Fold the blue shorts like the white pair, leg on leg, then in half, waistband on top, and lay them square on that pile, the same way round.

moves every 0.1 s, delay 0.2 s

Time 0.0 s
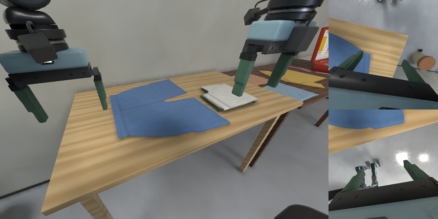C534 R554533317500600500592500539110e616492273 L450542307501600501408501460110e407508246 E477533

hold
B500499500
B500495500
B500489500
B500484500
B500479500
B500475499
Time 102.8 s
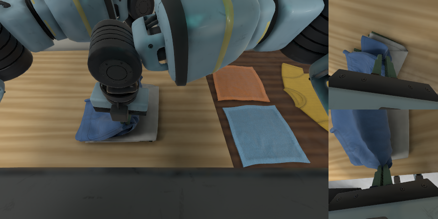C558 R472584289480598499598520502003e558520298 L471585348479598500598521501010e423531299 E500558

R512511500500500503500e517505501 L513511500500500503500
R512511500499500503500e515504500 L512510500500500503500
R512510501500500503500e517505500 L512510501500500503500
R512511501500500503500 L511511500500500503500
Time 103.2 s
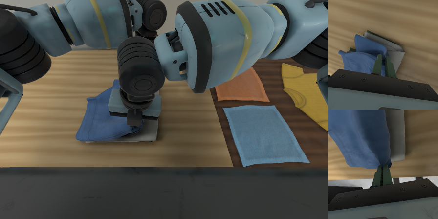C558 R477589289475597500597525501003e566524299 L477590348475597499597525501010e430533300 E500558

R511510501500500503500 L511509501500500503500
R511511500500500503500 L511511500500500503500
R510510500500500503500 L511510500500500503500
R509509500500500503500 L510509500501500503500
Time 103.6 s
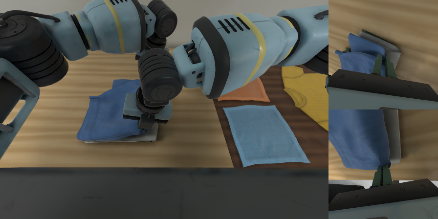C558 R482594289470596499596530502003e573526299 L481594348470596499596530501010e437535300 E500558

R509509500500500503500 L508509500501500503500
R509508501500500503500 L508508500500500503500
R508508500500500503500 L508507500499501503500
R507507500500500502500 L507506500500501502500
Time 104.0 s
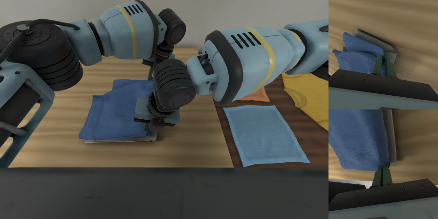C558 R486598289466594499594534502003e580530299 L485598348466594499594534502010e444538300 E500558

R505505500500500502500 L505506500500500502500
R503503500 L503504501
hold
L500500500
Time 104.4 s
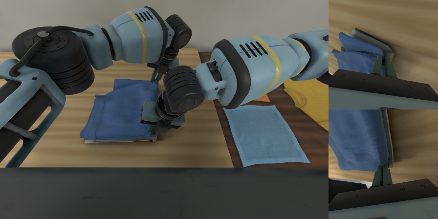C558 R489601290463593499593537502003e584533298 L488601348462593499593538501010e450540300 E500558

hold
hold
R501501500 L501500500
R501502500 L501502500
R502503499 L502503499
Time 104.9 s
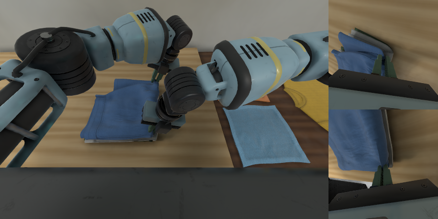C558 R489601289463593499593537502003e585533298 L488601348462593499593538501010e451541299 E500558

R502503499 L502503499
R502503499 L502503499e503497500
R502502499 L502502500e502497499
R501501499 L502500500
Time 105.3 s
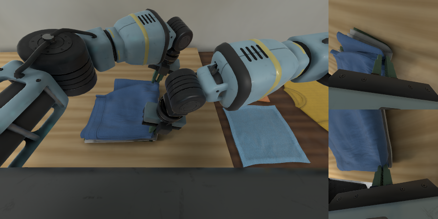C558 R489602289463593499593537502003e585534298 L489602348462593499593538501010e451541299 E500558

hold
hold
hold
R502500500500500499516 L501500500500500499513
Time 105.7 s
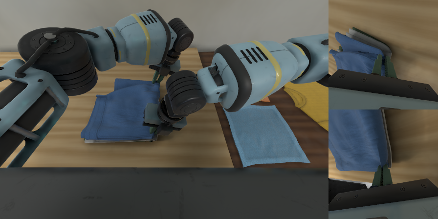C558 R490602289463593499593537502003e586534298 L489603348462593499593538501010e452540299 E500558

R503499500500500498524 L502499500500500498521
R503498500500500498500 L503499500500500498500
R503498500500500498512 L503499500500500498508
R503499500500500498500 L504499500500500497500
R503499500500500498508 L503498500500500497507
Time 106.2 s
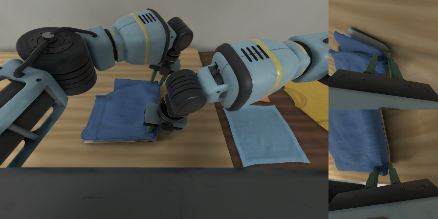C558 R491602289465594499594535502027e585533297 L490602348464593499593536501031e452540299 E500558

R503499500500500497500 L503498500500500498500
R503498500 L503498500500500498500
R502496500500500498500 L502496500500500498500
R501493500500500497500e494489500 L500493500500500497500
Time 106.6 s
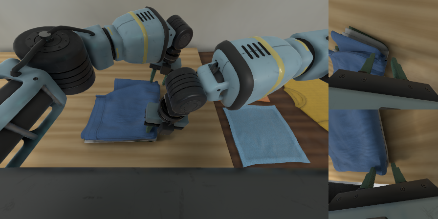C558 R492602289468595499595532502044e585532298 L492602348468595499595532501046e451540299 E500558

R500491500500500496500 L500491500500500496500
R500490500500500496500 L500490500500500496500
R501488500500500496500 L501489500500500496500
R501488500500500496500 L501487501500500496500
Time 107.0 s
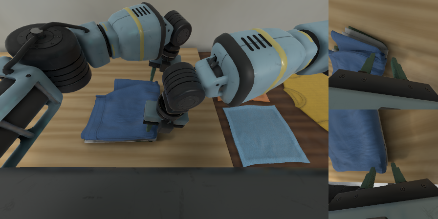C558 R493599289472596499596528502044e583528298 L492599348472596499596528501046e448539300 E500558

R500488500500500496500 L501488500500500496500
R500489500500500496500 L500490500500500496500
R500490500500500496500 L500491500500500496500
R500492500500500497500 L501492500500500497500
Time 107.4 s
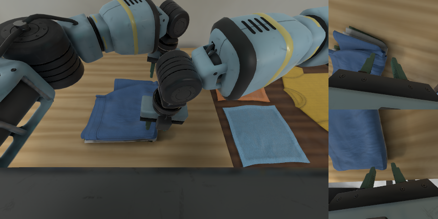C558 R493594289478598500598522502044e580524297 L492594348478598499598522501046e445536300 E500558

R500496500 L500495500
hold
hold
R500500500
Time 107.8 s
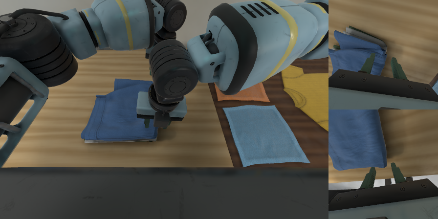C558 R493591289482598500598518502044e579522297 L493591348482598499598518501046e442535300 E500558

R501499500500500499503 L499500500500499500503
R503497500 L496497499500498499500
R505494500500499499503 L492493498501497499505
R508492500500498499500 L488490498501496499500
R509491500500497499504 L486490497500495499504
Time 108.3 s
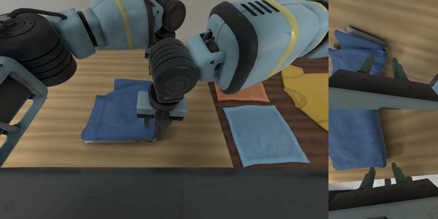C558 R494590289483599500599517502047e579521297 L492590348483599499598517503049e441535300 E500558

R511490500500497499500 L485490496500494499500
R512489500500497499505 L483490495500494499505e479492498
R513489500501497499500 L480488494501493499500e475491497
R514489499501497498505e511491494 L479488494501493499504e475492496
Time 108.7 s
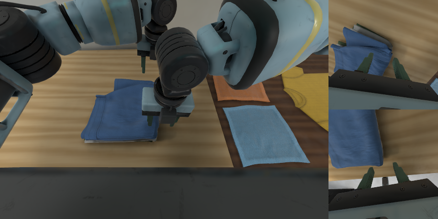C558 R498586289485599499599516505054e582519296 L486586346484599499598516510056e434533300 E500558

R515489500500497498500e512489493 L477489493500493498500
R517489500500497498505e513492493 L475489491500492498506
R519489500500496498500 L473489490500492499500
R520489500500496498505 L472490489500492499505
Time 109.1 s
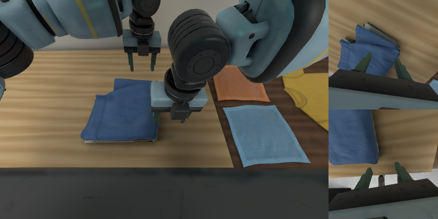C558 R504581289487599499599513510064e588515293 L477580344487599499597513521065e423529299 E500558

R521490501500497498500 L471491488501491498500
R521491500500496498506 L469491487501491498505
R523491500501496498500 L467491486500492498500
R524491500501496498505 L466493485500492498505
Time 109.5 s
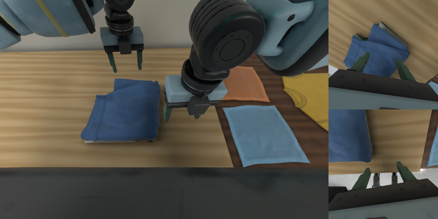C558 R512576289489599499598511516074e595514290 L465576339490599498594510533076e408528294 E500558

R525491500500496498500 L465494484501491499500e465497479
R525492500500496498506 L465495483500492499506e467496478
R526493500500496498500 L463495482500492499500
R526494501500497497504e518498486 L463496482500492498504
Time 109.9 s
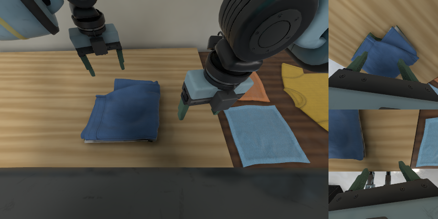C558 R522573289492600499597508521085e605514285 L452573333493600498590507544086e393527287 E500558

R525494501500497498500 L463497482500492498500
R526495500500497498505 L462498481500492499505
R526496500500497498500 L464499481501492499500
R526496501501496498504 L465500482501493499504
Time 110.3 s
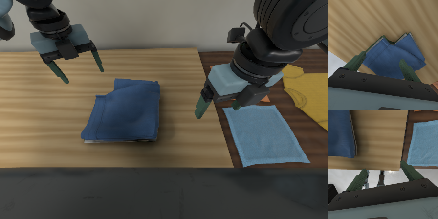C558 R534569290495600499596505527095e614514278 L433571324496600499583504556096e378528275 E500558

R524497501501497498500 L466501482500493499500
R523497501500497498503 L467501482500494499503
R522498500500497498500 L469501483500494499500
R521498500500498499503e513501484 L471501484500495499500
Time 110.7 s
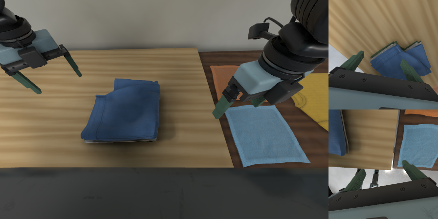C558 R546568290497600500595502532104e622517272 L418571316498600500576502565105e367530261 E500558

R519499500500498499500e512501485 L474501486500495499500
R515499500 L479501488500496499500
R509500501500499499500 L487501493
hold
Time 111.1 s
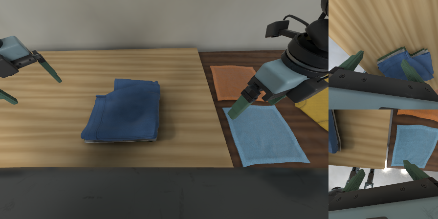C558 R555567290499600500593501536110e628518265 L405571308500600500570500571108e360533249 E500558

hold
R500500500
hold
L500501503501501498500
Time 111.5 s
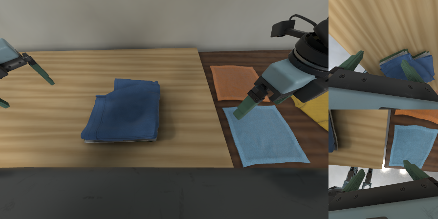C558 R557567290500600500593500536110e629519263 L402572307500600500569500572108e359534245 E500558

L499503506502503495500
L499504508503504493500
L500504509503505493500
L500505510503505493500
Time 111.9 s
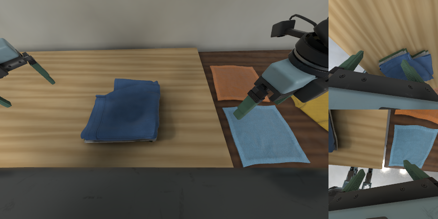C558 R557567290500600500593500536110e629519263 L402572308503600501571497571108e358534245 E500558

L500505511504506491500
L500506511504506490500
L500507511504506491500
L500507511504507490500
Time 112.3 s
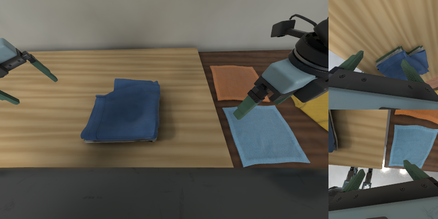C558 R557567290500600500593500536110e629519263 L402574312516599506575484564108e358536243 E500558

L501508511505507489500
L501509511505507489500
L501509511505508489500
L501510511505508489500
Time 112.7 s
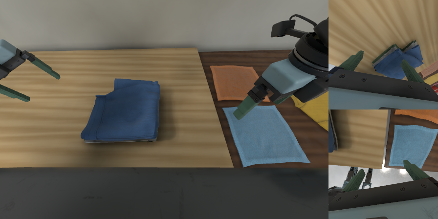C558 R557567290500600500593500536110e629519263 L402577317531595510578469555108e357538241 E500558

L502511511505508488500e500501502
L503511510504507488500
L502510510505507489500
L502512509505508489500
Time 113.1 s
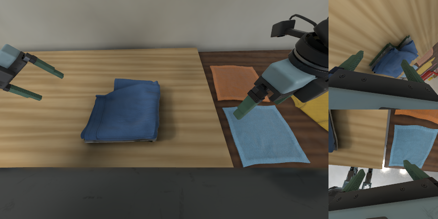C558 R557567290500600500593500536110e629519263 L402582322548587511577452542108e357539241 E500558

L503512509505508489500
L503512508504507489500
L503512507504507489500
L503513506504507489500
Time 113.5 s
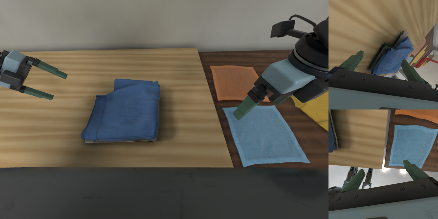C558 R557567290500600500593500536110e629519264 L403587326563577511571437529108e358542244 E500558

L504512506504507491500
L504508505504505493500e504515508
L503506503502504495500e505526504
L502506502501503496500e506529502
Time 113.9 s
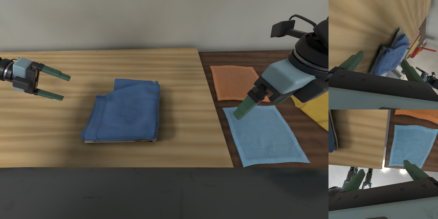C558 R557567290500600500593500536110e629519263 L405592329576565508563425518108e360546249 E500558

L500506502502502496500e506528502
L501506502502503495500e509533503
L502506503502504495500e515539506
L502507504503504495500e519540508
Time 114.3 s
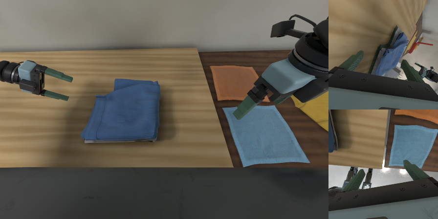C558 R557567290500600500593500536110e629519264 L405595330580560506559420513108e362557251 E500558

L502506504503503495500e524541510
L501506502502502495500e526539510
L500505501501501496500e517523507
L500502500e505507503
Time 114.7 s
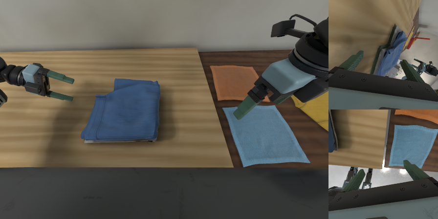C558 R557567290500600500593500536110e629519263 L406598332585553503553415506108e371575254 E500558

Le500500501
hold
L500498500500500501500
L498495499499499503500
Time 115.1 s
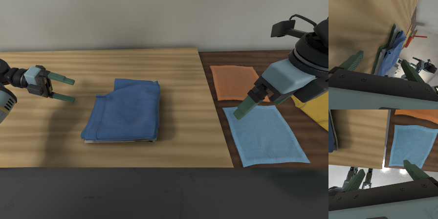C558 R557567290500600500593500536110e629519263 L406599332587550502550413505108e375581255 E500558

L495490498498497505500
L494487497497496506500
L494486496497496507500
L493486495496496509500
